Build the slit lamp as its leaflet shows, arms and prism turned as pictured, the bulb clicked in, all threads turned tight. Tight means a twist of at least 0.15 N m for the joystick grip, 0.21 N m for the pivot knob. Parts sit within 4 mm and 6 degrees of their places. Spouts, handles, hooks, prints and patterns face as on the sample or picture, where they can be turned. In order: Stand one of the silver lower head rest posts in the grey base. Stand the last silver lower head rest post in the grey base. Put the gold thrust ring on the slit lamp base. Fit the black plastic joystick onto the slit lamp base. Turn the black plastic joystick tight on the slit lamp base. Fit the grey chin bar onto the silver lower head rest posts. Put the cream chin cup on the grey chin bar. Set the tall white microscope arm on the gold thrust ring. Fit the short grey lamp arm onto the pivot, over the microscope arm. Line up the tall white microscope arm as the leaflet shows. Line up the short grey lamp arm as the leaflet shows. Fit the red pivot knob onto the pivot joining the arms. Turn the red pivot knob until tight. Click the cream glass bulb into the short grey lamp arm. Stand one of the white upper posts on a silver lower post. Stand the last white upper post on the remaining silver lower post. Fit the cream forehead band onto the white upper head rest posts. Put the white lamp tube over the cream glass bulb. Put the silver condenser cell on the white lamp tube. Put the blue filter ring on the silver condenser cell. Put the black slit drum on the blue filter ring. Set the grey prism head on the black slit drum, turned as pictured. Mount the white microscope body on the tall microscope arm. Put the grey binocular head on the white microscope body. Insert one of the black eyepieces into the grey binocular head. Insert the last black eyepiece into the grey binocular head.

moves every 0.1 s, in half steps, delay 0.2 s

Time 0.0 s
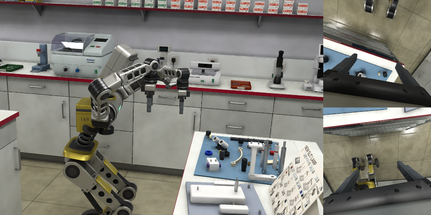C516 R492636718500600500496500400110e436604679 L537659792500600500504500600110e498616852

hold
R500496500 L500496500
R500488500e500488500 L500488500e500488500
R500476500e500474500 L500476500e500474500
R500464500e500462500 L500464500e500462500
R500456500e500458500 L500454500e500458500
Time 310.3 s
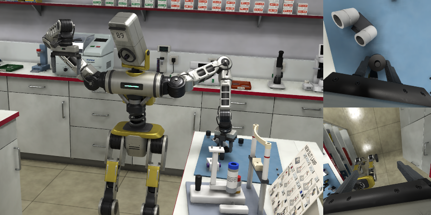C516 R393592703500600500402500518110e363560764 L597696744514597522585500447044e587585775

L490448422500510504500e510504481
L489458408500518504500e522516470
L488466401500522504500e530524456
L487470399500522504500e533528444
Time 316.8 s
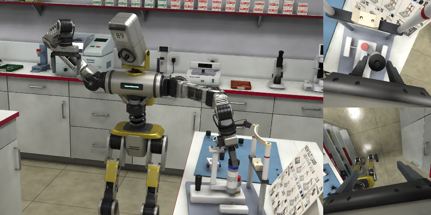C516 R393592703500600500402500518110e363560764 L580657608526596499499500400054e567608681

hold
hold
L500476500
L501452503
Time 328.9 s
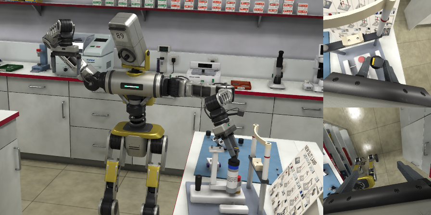C516 R393592703500600500402500518110e363561764 L580647608542586472448498414035e580607692

L500476500
L500450500
L498442506502502501500
L497450516505506504500
L498468534507510505500
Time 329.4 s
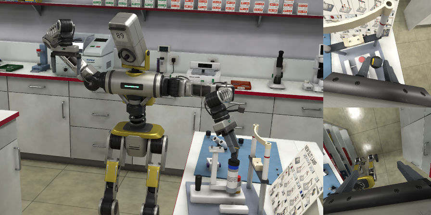C516 R393592703500600500402500518110e363561764 L580640608542586472448498414035e579604691

L498488556510512507500
L495504578514516508500
L494514595516520509500
L493524603515522511500
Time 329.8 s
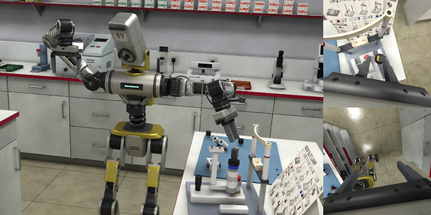C516 R393592703500600500402500518110e363561764 L579635617536590475442501419035e585604699

L493532603516524513530
L493542602517524512500
L492548599515524511500
L491552596515524511500
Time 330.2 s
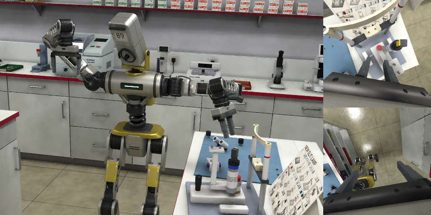C516 R393592703500600500402500518110e363561764 L578640639525595479429504430053e595609715

L492556595515524511500
L495558593513526510500
Re498500499 L496558592511526509500e509526586
L494558591511524509500
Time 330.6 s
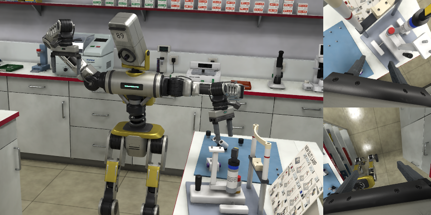C516 R393592703500600500402500518110e363561764 L577651660515598485417505444065e599613733

L492560590512524507500
L495562589512524507500
L495562587510524507500
L495562587508524506500e480512583
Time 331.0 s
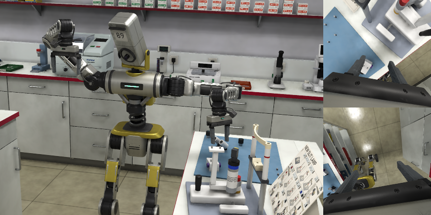C516 R393592703500600500402500518110e362561764 L575664679508599491408504461065e599617752

L496564585508524506500e476510581
L497566577508524506500e476500570
L497568568508522506500e479494554
L497562547506516502500e487496531
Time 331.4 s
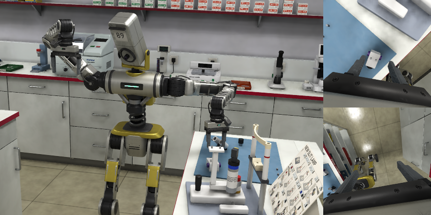C516 R393592703500600500402500518110e362561764 L574678697502600497402501478065e595619769

L498552525504510502500e495500511
L500534511502506501500
L501516503
L500506500
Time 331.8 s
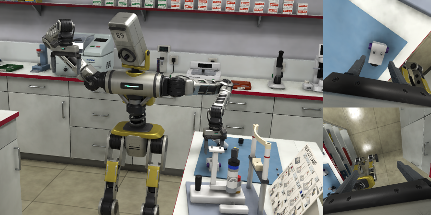C516 R393592703500600500402500518110e362561764 L574690706500600501401500489065e593618773

hold
hold
hold
L501518498
